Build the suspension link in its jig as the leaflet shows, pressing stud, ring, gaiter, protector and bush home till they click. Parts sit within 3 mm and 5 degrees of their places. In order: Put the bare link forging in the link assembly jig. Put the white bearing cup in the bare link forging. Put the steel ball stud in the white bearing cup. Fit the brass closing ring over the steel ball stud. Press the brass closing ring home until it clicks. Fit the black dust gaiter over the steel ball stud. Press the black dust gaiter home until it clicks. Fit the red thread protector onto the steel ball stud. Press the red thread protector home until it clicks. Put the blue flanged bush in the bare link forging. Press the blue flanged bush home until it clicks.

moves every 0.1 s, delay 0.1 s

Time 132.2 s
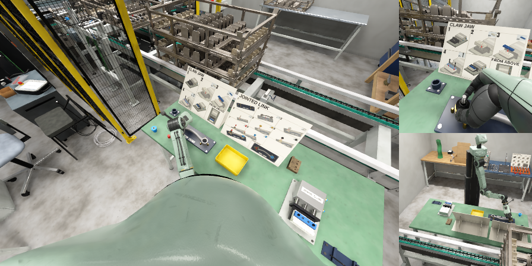C555 R464686402465587534568499574016t522531648i521579650m508553577r487550569e488660278

R498515500t500509498i501491498
R498511500t499500500i500499500m500499501r500500501
R498508501t500499500i500501500
R498505501
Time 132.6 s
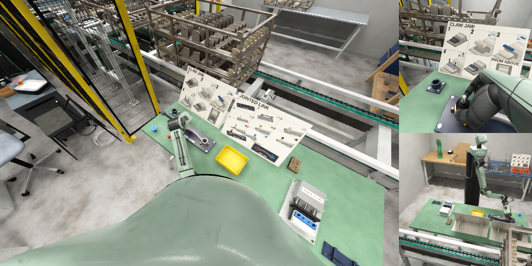C555 R464686402465588533568499573018t522530648i522581650m508553577r487550569e488660278

R499502500t500499500
R499497500i500499500
Rt500498500i500501500
hold
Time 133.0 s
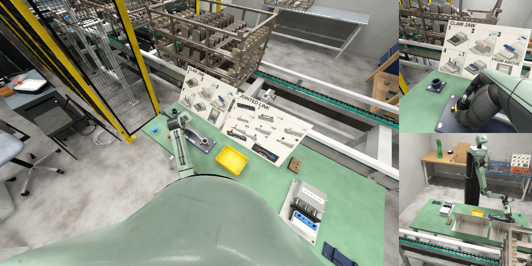C555 R464686401465588532568500573021t522528649i521583651m508553577r487550569e489659277

Rt500499500i500500499
Rt500501500
R501499500
R503494498
R505487495t499500500i499501500m500500502r500499502
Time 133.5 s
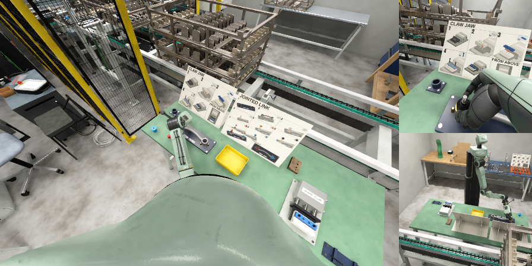C555 R464685401466588532568500573021t522528649i521583650m508553577r487550569e489659277

R507480491500501500500t498500500m500500507r500498506
R508477487t498501500i499500500m500500512r500498510
R503480483500502500500t498504500i499497500
R496487479499503500500
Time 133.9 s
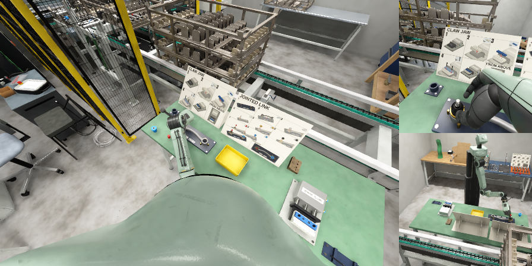C555 R467676396466588533569499572021t520528649i520584650m508552587r487548577e489660276

R487495472499503500500t499500500i500499500
R480501467500503500500t500504499i500496499m500500499
R477506464500504501500t500501500i500500501m500500501
R477509465500503501500t500502500i500499500m499500500
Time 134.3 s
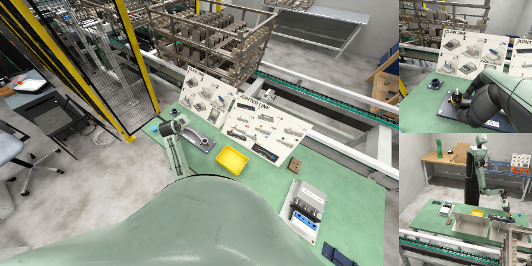C555 R461675384467588535573500569015t519532648i520581649m508552589r487548579e489662268

R481513471500502500500t501508499i501492499m500500498r500501498
R486516479t500501500i500497499m500501500r500501500
R491515486t500498501i500501501m500500501r500500501
R494511492i499504501
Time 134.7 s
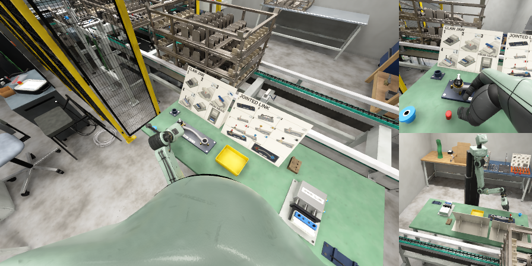C555 R454680372468588537575499566010t520536648i521577649m508553588r487549579e489664259

R497505496
Rt500499500
R500501500
hold
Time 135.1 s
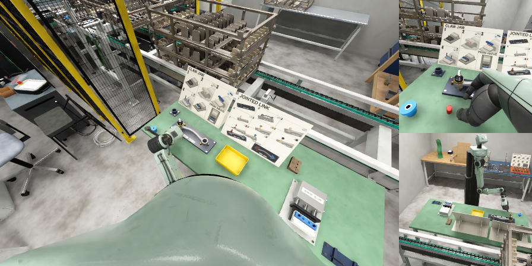C555 R452682371468588536575500567014t520532649i520580650m508552590r487548580e490665257

R500500500
hold
R499503502
R496508507
R492514512
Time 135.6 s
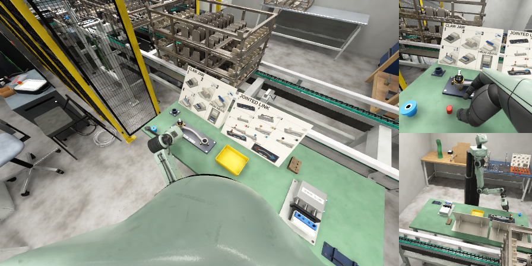C555 R452683371468588536575500567015t520532649i520580650m508552590r487548580e490665257

R489519515
R489524514
R491525512
R493520509
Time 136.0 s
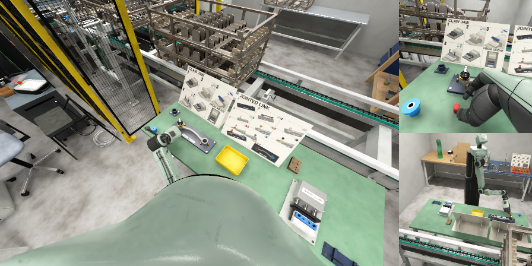C555 R448691377468588536575500567015t519532649i520580650m508552590r487548580e488664261

R495515506
R496509503
hold
R500500500
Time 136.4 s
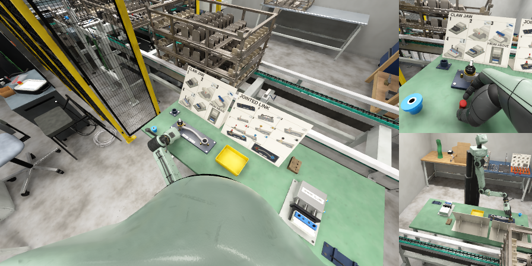C555 R445699380468588536575500567015t519532649i520580650m508552590r487548580e486663263

Rt500503500i500498500
Rt500506500i501495500
Ri501495500
Rt500505500i501494500
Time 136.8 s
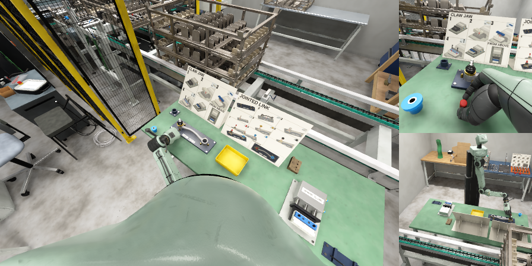C555 R445699380468588536575500567009t520536649i521577650m508552590r487548580e486663263

Rt500505500i500495500
Rt500502500i500499500
Rt500504498i500495498m500500499r500500499
Rt501509497i502491497m500500496r500500497
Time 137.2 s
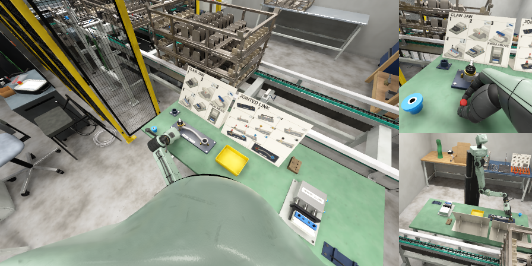C555 R445699380468588536575500567006t520539649i521574651m508552590r487548580e486663263

R500499500t501513496i502487496r500500496
R500494500m500500496r500500496
R500488500m500500496r500500496
R500481500m500500496r500500497
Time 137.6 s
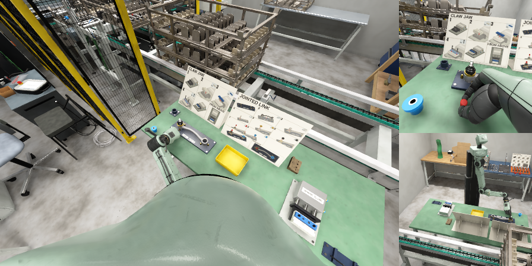C555 R445697380468588536575500567003t518540648i521572650m508553585r487548575e486663263

R500478500t503512497m500500496r500500497
R500480500m500500496r500501497
R500485500
R500491500m500500497r500501497
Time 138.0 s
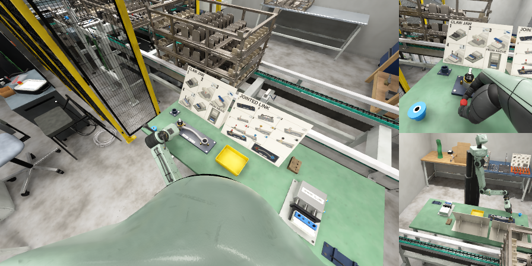C555 R445688380468588536575500567003t519540648i521572650m508553580r487549571e485663264

Rm500501497r500501497
hold
hold
R500494500m500500499r500502499
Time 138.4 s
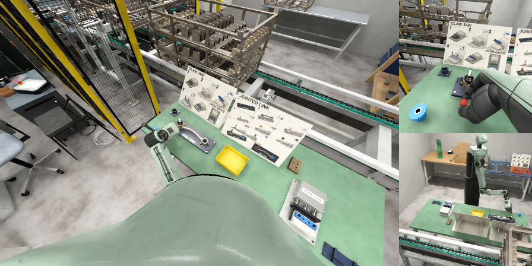C555 R445687380468588536575500567004t519540648i521572650m508554577r487550568e485663265

R500486500500499500500
R501478501500497500500
R503473502500496500500
R507474505500496501500
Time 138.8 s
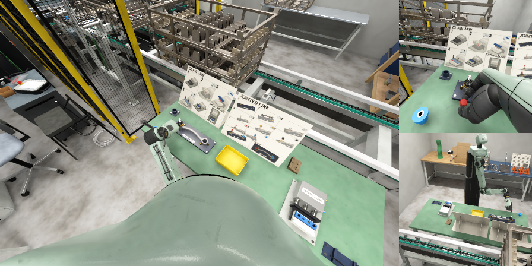C555 R446679380467588535573500569004t519540648i521572650m508554576r487552567e485662266

R512478508500497500500
R520486513500497500500
R527492518500497500500
R532496521500498500500
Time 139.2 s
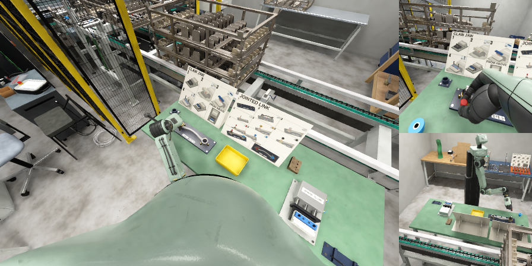C555 R453671385465587533569500572004t519540648i521572650m508554576r487552567e485661270

R532498522500498500500
R528498519
R523498515
R516499510
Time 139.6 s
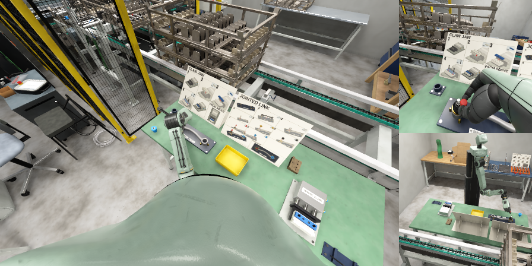C555 R466670393464588532567500574004t519540648i521572650m508554576r487552567e489660275

R511499506500501500500
R505499503
hold
R500500500501501499500
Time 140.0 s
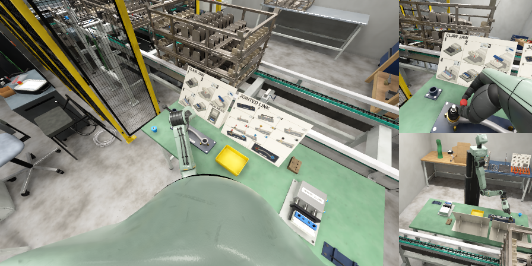C555 R470670396464588532567501574004t519540648i521572650m508554576r487552567e490660277

Rt504512497
R500500500500500500500
hold
hold
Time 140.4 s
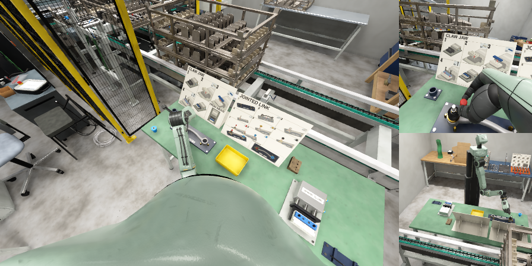C555 R470670396465588533568500573004t520540649i521572650m508554576r487552567e490660277

R495501504
R490503509
R488504511
R489505509
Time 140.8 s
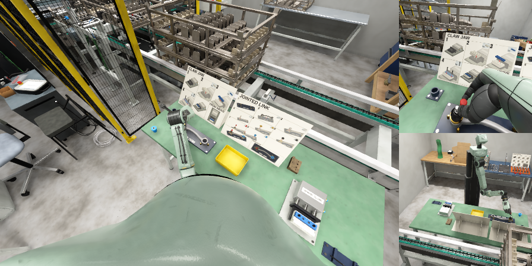C555 R467670399465588533568500573004t520540649i521572650m508554576r487552567e489659279

R493506506
R497508502
R499508500
R500507500
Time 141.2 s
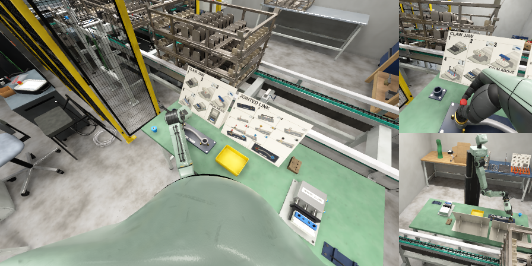C555 R464674401465588533568500574004t520540649i521572650m508554576r487552567e488658280

R500508500
R500510500
R500509500
R501507500
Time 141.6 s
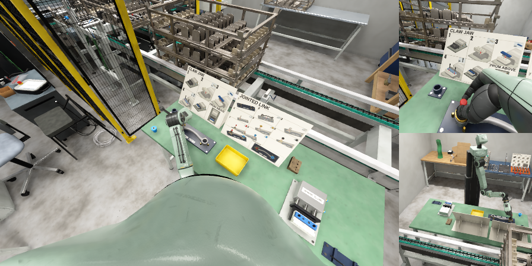C555 R464678401465588533568500574004t520540649i521572650m508554576r487552567e488659279

R501504500
Rt501512496
hold
hold
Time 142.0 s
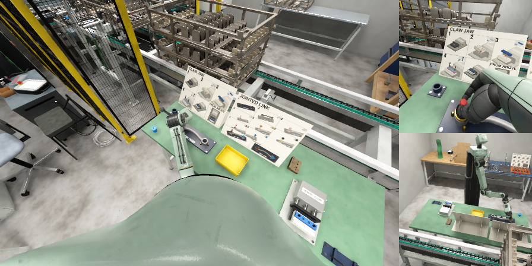C555 R464679401465588533568500574004t520540648i521573650m508554576r487552567e488659279

Rt501506498i500494498
Rt501500500i500499500
Rt501499500i500501500
hold
